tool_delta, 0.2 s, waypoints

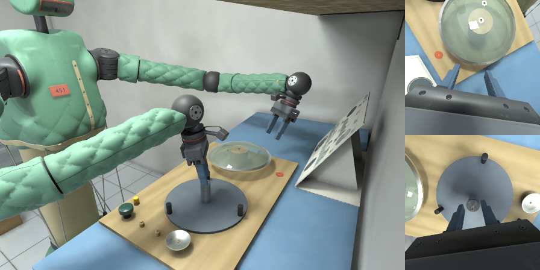R -3 398 614, 20 98 -3, -13 0 -99, 38. L 270 380 886, -41 91 -11, -26 0 97, 57. Base. Camera 1325, -1 39 92, 100 3 0

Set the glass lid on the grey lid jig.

R498484482501502497503 L494501516 B500500500
